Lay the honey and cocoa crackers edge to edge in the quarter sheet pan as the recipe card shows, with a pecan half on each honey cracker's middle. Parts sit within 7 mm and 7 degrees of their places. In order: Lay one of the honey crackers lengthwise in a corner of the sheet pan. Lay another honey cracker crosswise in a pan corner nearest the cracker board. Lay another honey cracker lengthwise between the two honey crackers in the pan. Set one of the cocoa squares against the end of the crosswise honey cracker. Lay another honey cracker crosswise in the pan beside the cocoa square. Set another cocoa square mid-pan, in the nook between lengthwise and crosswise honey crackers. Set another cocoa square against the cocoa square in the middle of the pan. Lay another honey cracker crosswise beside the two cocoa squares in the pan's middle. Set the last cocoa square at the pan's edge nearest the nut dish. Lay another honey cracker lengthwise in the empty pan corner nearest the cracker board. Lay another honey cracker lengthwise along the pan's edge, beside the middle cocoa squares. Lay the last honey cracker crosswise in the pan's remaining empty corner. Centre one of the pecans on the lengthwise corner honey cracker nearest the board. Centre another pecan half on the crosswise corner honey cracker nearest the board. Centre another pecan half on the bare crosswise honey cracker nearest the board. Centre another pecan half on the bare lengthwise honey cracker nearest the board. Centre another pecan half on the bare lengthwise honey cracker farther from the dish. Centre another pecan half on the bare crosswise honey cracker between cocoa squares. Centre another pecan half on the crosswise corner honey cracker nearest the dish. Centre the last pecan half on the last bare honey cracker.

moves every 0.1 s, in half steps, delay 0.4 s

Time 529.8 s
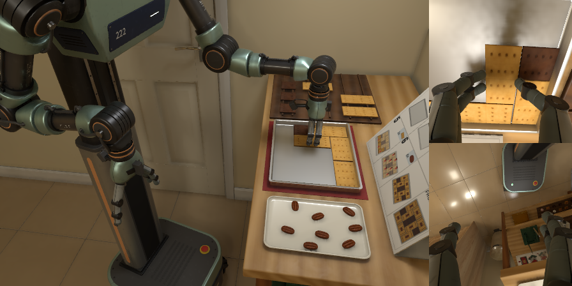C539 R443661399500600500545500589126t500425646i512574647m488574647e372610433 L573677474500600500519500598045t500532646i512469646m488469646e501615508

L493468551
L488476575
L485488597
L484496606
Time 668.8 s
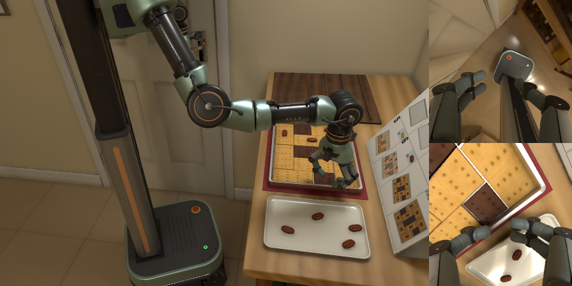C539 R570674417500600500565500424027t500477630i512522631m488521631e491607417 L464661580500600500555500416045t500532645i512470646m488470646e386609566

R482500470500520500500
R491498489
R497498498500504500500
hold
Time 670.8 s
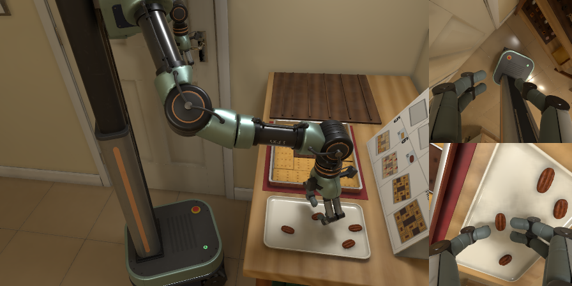C539 R559679396500600500534500406027t500477630i512522631m488521631e483600403 L464661580500600500555500416045t500532645i512470646m488470646e386609566

hold
Rt500507500i500495500m500494500
R499498502
Ri500495499m500494499
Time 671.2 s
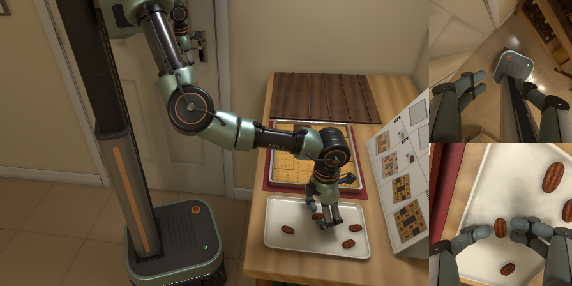C539 R559684396500600500531500405027t500477630i512522631m488521631e483602405 L464661580500600500555500416045t500532645i512470646m488470646e386609566

Rt500503499i500494499m500494499
Ri500495500m500495500
Rt500498500i500495500m500499500
Rt500499499i500500499
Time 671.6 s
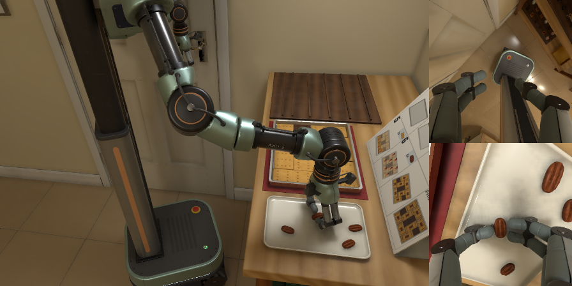C539 R559683396500600500532500405017t500483630i512518631m488516631e483602405 L464661580500600500555500416045t500532645i512470646m488470646e386609566

Rt500501499i500500499m500499499
Rt500503499i500499499m500498499
hold
hold
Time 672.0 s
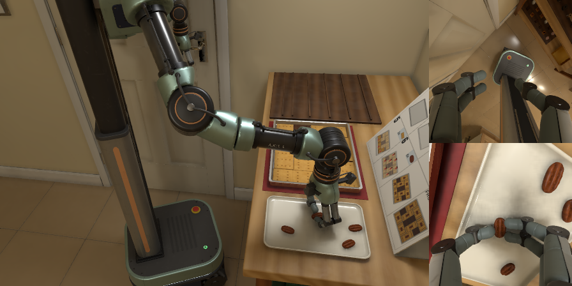C539 R559683396500600500532500405013t500483630i512513631m488513631e484602405 L464661580500600500555500416045t500532645i512470646m488470646e386609566

R497488500
R498478503500498500500
R496468509500492500500
R493462520500486500500
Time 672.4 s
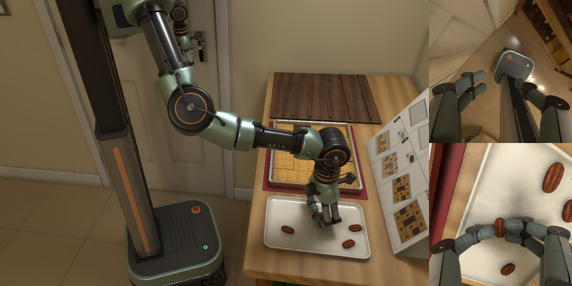C539 R559683396500600500532500405012t500484629i512514630m488513631e483602405 L464661580500600500555500416045t500532645i512470646m488470646e386609566

R491464537500476500500
R488472555500468500500
R484482572500464500500
R482492581500464500500
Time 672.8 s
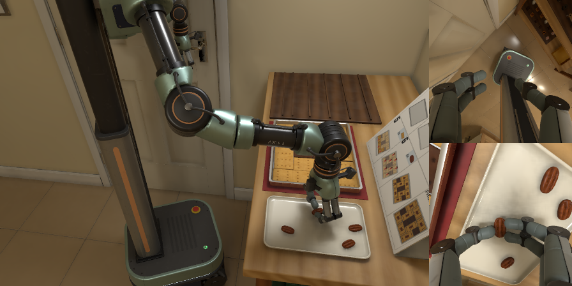C539 R559679397500600500535500406012t500484629i512514630m488513631e482601403 L464661580500600500555500416045t500532645i512470646m488470646e386609566

R483498583502464501500
R483498583502464501500
R481498582500464500500
R481498582500464500500
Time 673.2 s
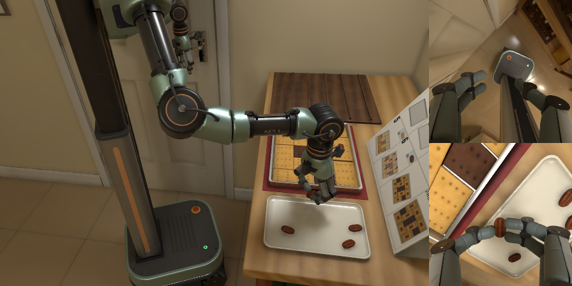C539 R557674410501600500556500417012t500484629i512514630m488513631e479601402 L464661580500600500555500416045t500532645i512470646m488470646e386609566

R482500581500464500500
R483500586500464500500
R482502585500464500500
R482502581500464500500
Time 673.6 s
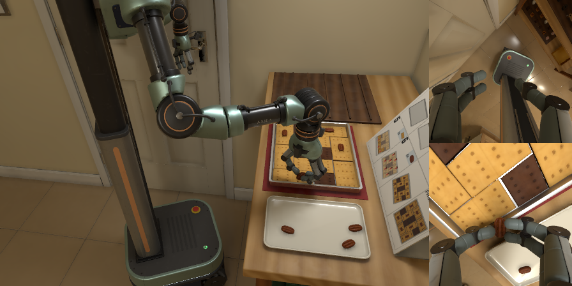C539 R553674427501600500575500434012t500484629i512514630m488513631e476608410 L464661580500600500555500416045t500532645i512470646m488470646e386609566

R484504574500464500500
R487504564500466500500
R490502545500472500500
R493500527500478500500
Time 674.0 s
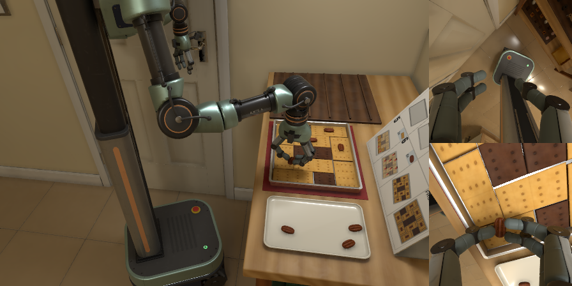C539 R550675444501600500590500457012t500484629i512514630m488513631e473616423 L464661580500600500555500416045t500532645i512470646m488470646e386609566

R495500514
hold
hold
R498498499
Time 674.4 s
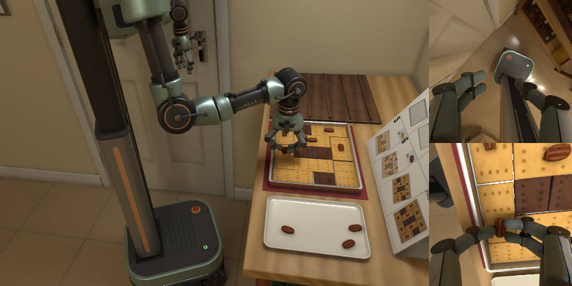C539 R547675456501600500598499478012t500484629i512514630m488513631e470621436 L464661581500600500555500416045t500532645i512470646m488470646e386609566

hold
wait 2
R498500499
hold
hold
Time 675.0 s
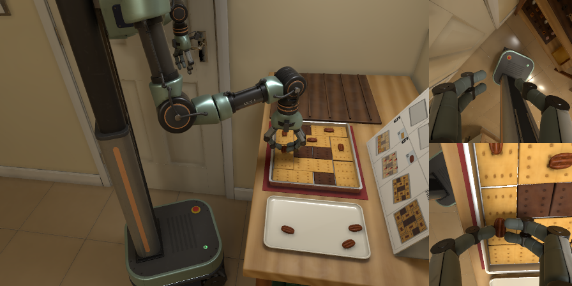C539 R547676457500600500598500481012t500484629i512514630m488513631e470622437 L464661580500600500555500416045t500532645i512470646m488470646e386609566

R498498499
hold
R500500500500498503500
R500504500501496506500
R500512500502496511500
R500520500503494520500
R503522500503492520500
R503516500503494517500
R500510500500496510500t500501499i500499500m500499500
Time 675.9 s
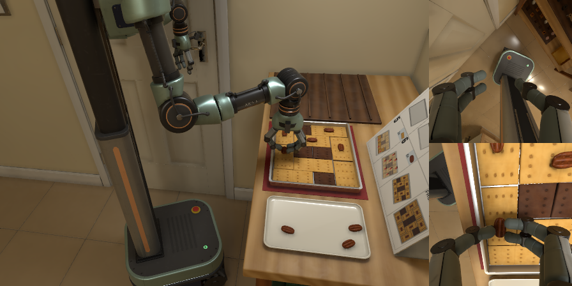C539 R547677457497600501598503483012t500484629i512514630m488513631e471621437 L464661580500600500555500416045t500532645i512470646m488470646e386609566

Rt500499500i500499500m500499500
Rt500498500i500502500m500502500
Rt500497500i500503500m500503500
Rt500497500i500505500m500506500
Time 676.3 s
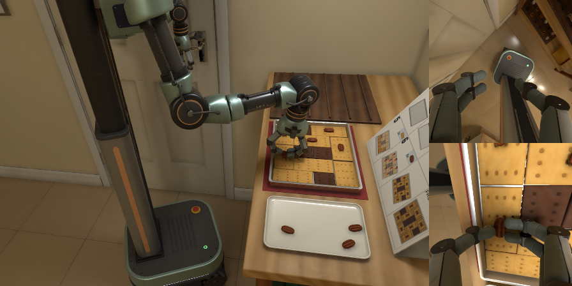C539 R548681457484599502598516487012t500484629i512514630m488513631e478621440 L464661580500600500555500416045t500532645i512470646m488470646e386609566

hold
Rm500503500
hold
hold
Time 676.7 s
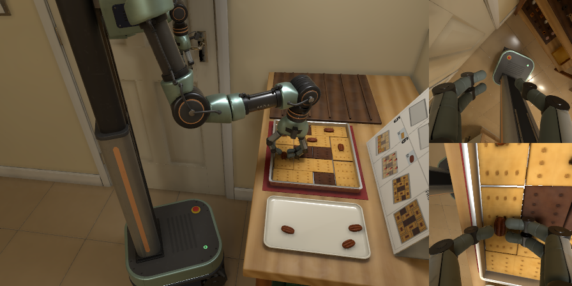C539 R547681457484599502598516488016t500481629i512516630m488515631e479620440 L464661580500600500555500416045t500532645i512470646m488470646e386609566

hold
R497494500
R497486500
R498486499
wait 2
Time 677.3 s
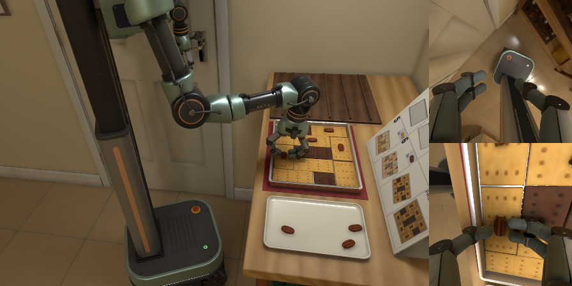C539 R547681457484599502598516488021t500480629i512519631m488519631e479620440 L464661580500600500555500416045t500532645i512470646m488470646e386609566

hold
R499492502501500498500t500497500i500503500m500503500
R497486500501502496500
R501480496499508492500i500503500m500503500
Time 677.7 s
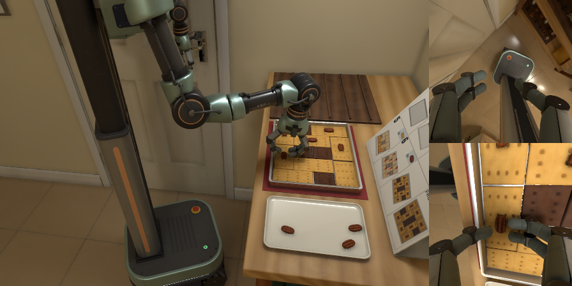C539 R547679457484599502598516488021t500480629i512519631m488519631e479620440 L464661580500600500555500416045t500532645i512470646m488470646e386609566

R505478489498516489500
R516480477498524489500
R523486467498532489500
R533490460498536489500
R536496457495536489500
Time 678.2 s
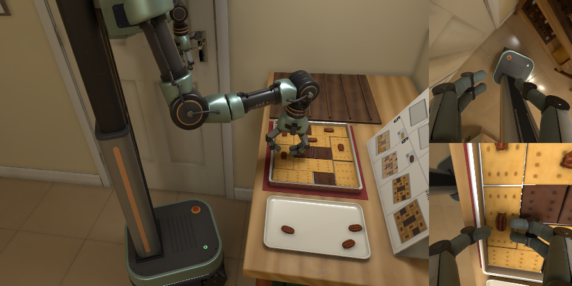C539 R547677456487599502598513485026t500478629i512521631m488521631e478620438 L464661580500600500555500416045t500532645i512470646m488470646e386609566

R538498453496536492500
R539498452496536495500
R538498453498536496500
R538498453500536497500
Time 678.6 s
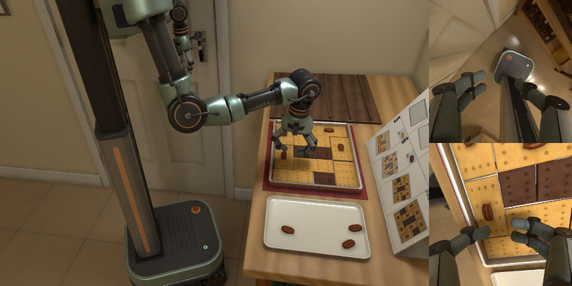C539 R553674450495600502593505464027t500477629i512522631m488522631e478618432 L464661580500600500555500416045t500532645i512470646m488470646e386609566

R538498453500536500500
R538498453500536500500
R538498453498536499500
R539496452498536499500
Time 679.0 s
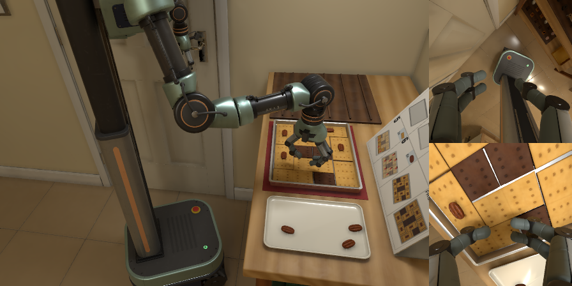C539 R561674440500600500581500441027t500477629i512522631m488522631e483615427 L464661580500600500555500416045t500532645i512470646m488470646e386609566

R539496452498536499500
R537498455500536500500
R533498460500536500500
R527496465500534497500
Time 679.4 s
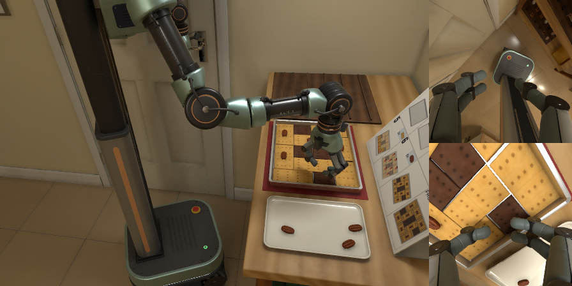C539 R570674430500600500562500422027t500477629i512522631m488522631e491611424 L464661580500600500555500416045t500532645i512470646m488470646e386609566

R520496475500530497500
R510498485498520499500
R505496493498510499500
hold
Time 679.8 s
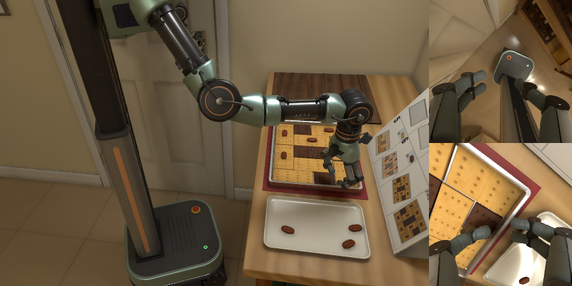C539 R578674420499600501540501408027t500477629i512522631m488522631e500606423 L464661580500600500555500416045t500532645i512470646m488470646e386609566

R497496500500500500500
R496498502
B500499499
R499498502 B502490493
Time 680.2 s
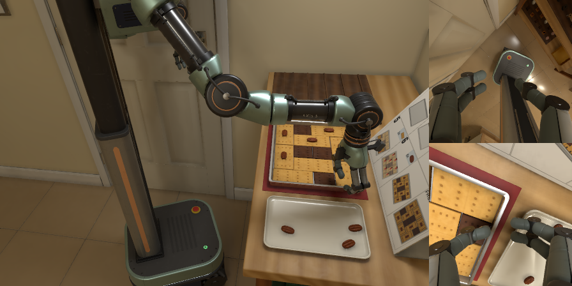C539 R582674416500600500524500403027t500477629i512522631m488522631e503604424 L464661580500600500555500416045t500532645i512470646m488470646e386609566

B504476483
B505464474
B505461472
B505468478
B503484489
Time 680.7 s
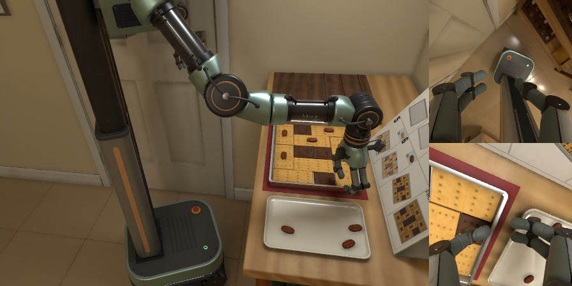C539 R581674415500600500524500403027t500477629i512522631m488522631e503604422 L464661580500600500554500416045t500532645i512470646m488470646e387609565

hold
hold
hold
hold
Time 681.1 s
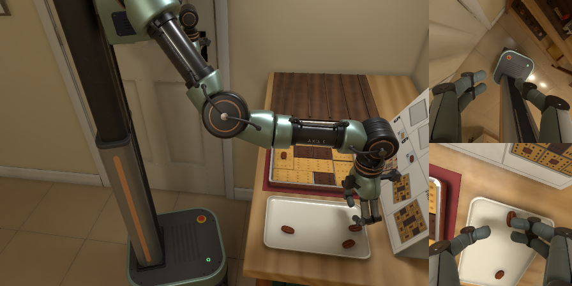C539 R580675388500600501517501401027t500477629i512522631m488522631e502603403 L476661561500600501548501412045t500532645i512470646m488470646e396609554

hold
hold
hold
hold
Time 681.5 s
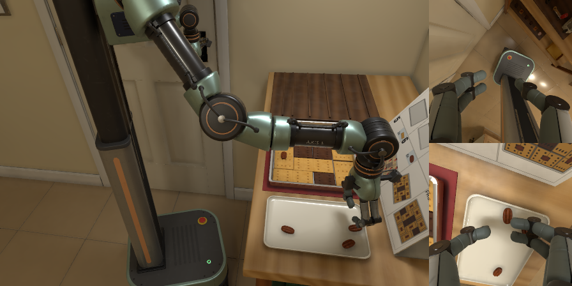C539 R579673390500600499516499401028t500477629i512522631m488522631e501604402 L475662563500600500547500412045t500532645i512470646m488470646e396609556

hold
hold
R498500499500502500500
R502504494500504500500
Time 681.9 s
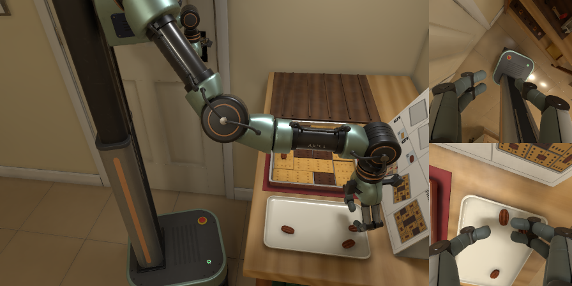C539 R579675387500600500516500401028t500477629i512522631m488522631e502603402 L476661560500600501547501412045t500532645i512470646m488470646e397609554

R503504492500506500500
R502504494500508500500
R500502497500508500500
R500502500498506499500
